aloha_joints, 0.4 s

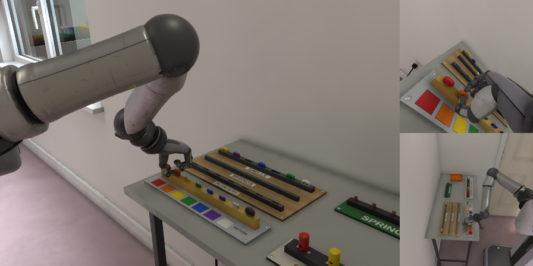R joints 113 28 43 125 37 63 -59, 459 -42 814, 10 0 -99, 99 -4 10, 6, tips 14 26 90, 15 52 92, 5 36 62, -8 34 55. Torso joints 717. Base. Camera 8 -771 1265, 54 75 -38, 80 -60 -5
[1.965, 0.490, 0.756, 2.184, 0.651, 1.094, -1.028, 0.07, 0.014, 0.026, 0.090, 0.015, 0.052, 0.092, 0.005, 0.036, 0.062, -0.008, 0.034, 0.055, 0.717, 0.000, 0.000, 0.000]

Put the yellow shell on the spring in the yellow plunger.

[1.997, 0.492, 0.767, 2.184, 0.693, 1.083, -1.053, 0.07, 0.014, 0.026, 0.090, 0.015, 0.052, 0.092, 0.005, 0.036, 0.062, -0.008, 0.034, 0.055, 0.717, 0.000, 0.000, 0.000]
